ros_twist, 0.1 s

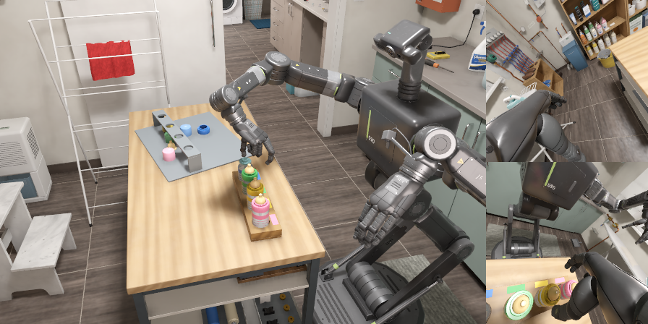R 472 -102 225, 0 0 -100, -71 70 0, 75, tips 15 2 124, 24 92 125, 6 92 125, -10 40 66, -22 39 59. L 350 397 316, 0 0 -100, -97 -24 0, 96, tips 15 12 123, 21 -106 124, 4 -106 125, -13 -107 122, -28 -104 102. Base. Camera 831 957 950, -24 -80 -55, -96 30 -2

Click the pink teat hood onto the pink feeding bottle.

right_twist: {linear: {x: 0.001, y: 0.006, z: 0.000}, angular: {x: 0.00, y: 0.00, z: 0.00}}
right_gripper: {position: 0.075}
right_thumb: {thumb_x: 0.000, thumb_y: 0.000, thumb_z: 0.000}
right_index: {index_x: 0.000, index_y: 0.000, index_z: 0.000}
right_middle: {middle_x: 0.000, middle_y: 0.000, middle_z: 0.000}
right_ring: {ring_x: 0.000, ring_y: 0.000, ring_z: 0.000}
right_little: {little_x: 0.000, little_y: 0.000, little_z: 0.000}
left_twist: {linear: {x: 0.002, y: 0.006, z: -0.003}, angular: {x: 0.00, y: 0.00, z: 0.00}}
left_gripper: {position: 0.096}
left_thumb: {thumb_x: 0.000, thumb_y: 0.000, thumb_z: 0.000}
left_index: {index_x: 0.000, index_y: 0.000, index_z: 0.000}
left_middle: {middle_x: 0.000, middle_y: 0.000, middle_z: 0.000}
left_ring: {ring_x: 0.000, ring_y: 0.000, ring_z: 0.000}
left_little: {little_x: 0.000, little_y: 0.000, little_z: 0.000}
cmd_vel: {linear: {x: -0.074, y: -0.241}, angular: {z: 0.33}}
